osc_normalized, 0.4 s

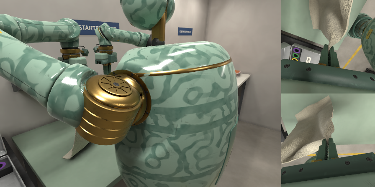R 406 -189 363, 1 0 -100, -4 -100 0, 5. L 399 22 364, 0 1 -100, -100 7 0, 3. Base. Camera -122 458 554, 44 -84 -32, -89 -46 -1

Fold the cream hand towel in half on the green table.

[-0.004, 0.003, 0.255, 0.000, 0.000, 0.000, 0.87, -0.002, 0.001, 0.256, -0.003, -0.004, 0.005, 0.99, 0.000, 0.000, 0.000]
